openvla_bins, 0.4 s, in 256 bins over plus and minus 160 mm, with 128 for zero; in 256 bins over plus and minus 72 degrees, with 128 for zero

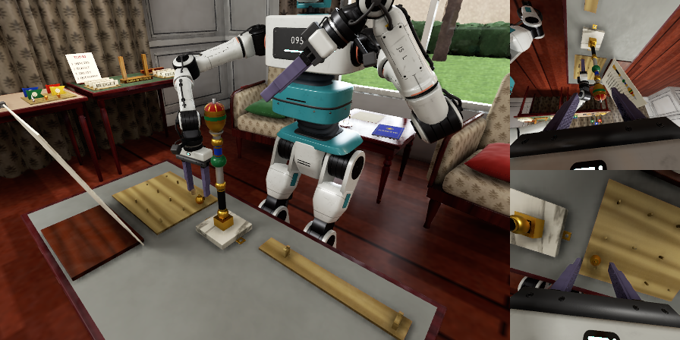R -202 70 1022, 1 88 48, -85 -25 47, 66. L 45 -186 662, -66 48 58, -38 44 -81, 80. Camera 604, -1 -88 -48

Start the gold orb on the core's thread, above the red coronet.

128 130 129 128 128 128 132 128 128 128 128 128 128 158
